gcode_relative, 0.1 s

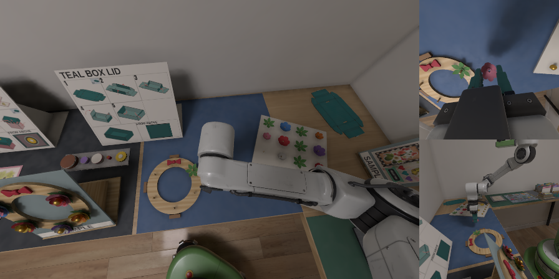R 609 267 67, 0 0 -100, 44 -90 0, 33. Base. Head 29 66. Camera 495 224 574, 36 20 -91, 48 -88 0

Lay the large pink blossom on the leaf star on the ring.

G91 G1 X-9.3 Y15.7 Z-1.4 A-0.1 B0.0 C1.5 S31.5
